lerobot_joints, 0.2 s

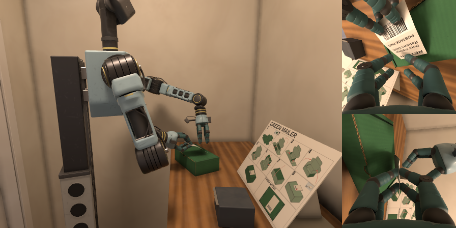R joints 15 17 -81 106 -52 -78 84, 404 32 916, 94 9 -34, 34 3 94, 0, tips 19 -5 129, 19 6 130, -19 6 130, -19 -4 130. L joints 73 29 -93 82 98 -61 -64, 490 28 923, -8 -43 -90, 33 84 -43, 22, tips 18 19 131, 19 -19 131, -19 -19 131, -19 19 131. Torso joints 781. Base. Camera 19 -887 1260, 30 94 -19, 95 -31 -1
{"right_j1.pos": 15.1, "right_j2.pos": 16.8, "right_j3.pos": -81.5, "right_j4.pos": 106.3, "right_j5.pos": -51.9, "right_j6.pos": -78.1, "right_j7.pos": 83.7, "right_grip.pos": 0, "right_thumb_x.pos": 18.6, "right_thumb_y.pos": -4.6, "right_thumb_z.pos": 129.4, "right_index_x.pos": 18.6, "right_index_y.pos": 5.9, "right_index_z.pos": 129.8, "right_middle_x.pos": -18.6, "right_middle_y.pos": 6.3, "right_middle_z.pos": 130.2, "right_ring_x.pos": -18.6, "right_ring_y.pos": -4.0, "right_ring_z.pos": 130.3, "left_j1.pos": 73.2, "left_j2.pos": 29.3, "left_j3.pos": -92.6, "left_j4.pos": 81.7, "left_j5.pos": 98.2, "left_j6.pos": -60.8, "left_j7.pos": -63.8, "left_grip.pos": 19, "left_thumb_x.pos": 18.4, "left_thumb_y.pos": 18.8, "left_thumb_z.pos": 131.2, "left_index_x.pos": 18.6, "left_index_y.pos": -18.9, "left_index_z.pos": 130.7, "left_middle_x.pos": -18.6, "left_middle_y.pos": -19.0, "left_middle_z.pos": 131.0, "left_ring_x.pos": -18.6, "left_ring_y.pos": 19.1, "left_ring_z.pos": 131.1, "t1.pos": 781.5, "forward.pos": 0.0, "left.pos": 0.0, "turn_left.pos": 0.0}

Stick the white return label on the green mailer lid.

{"right_j1.pos": 15.1, "right_j2.pos": 16.8, "right_j3.pos": -81.2, "right_j4.pos": 104.8, "right_j5.pos": -50.8, "right_j6.pos": -76.6, "right_j7.pos": 84.2, "right_grip.pos": 0, "right_thumb_x.pos": 18.6, "right_thumb_y.pos": 12.2, "right_thumb_z.pos": 119.6, "right_index_x.pos": 18.6, "right_index_y.pos": -21.1, "right_index_z.pos": 111.8, "right_middle_x.pos": -18.6, "right_middle_y.pos": -21.8, "right_middle_z.pos": 111.8, "right_ring_x.pos": -18.6, "right_ring_y.pos": 24.0, "right_ring_z.pos": 111.3, "left_j1.pos": 73.0, "left_j2.pos": 29.1, "left_j3.pos": -92.6, "left_j4.pos": 81.2, "left_j5.pos": 98.0, "left_j6.pos": -60.5, "left_j7.pos": -63.6, "left_grip.pos": 20, "left_thumb_x.pos": 18.5, "left_thumb_y.pos": 18.7, "left_thumb_z.pos": 131.2, "left_index_x.pos": 18.6, "left_index_y.pos": -19.0, "left_index_z.pos": 130.7, "left_middle_x.pos": -18.6, "left_middle_y.pos": -19.8, "left_middle_z.pos": 131.3, "left_ring_x.pos": -18.6, "left_ring_y.pos": 18.9, "left_ring_z.pos": 130.8, "t1.pos": 781.4, "forward.pos": 0.0, "left.pos": 0.0, "turn_left.pos": 0.0}
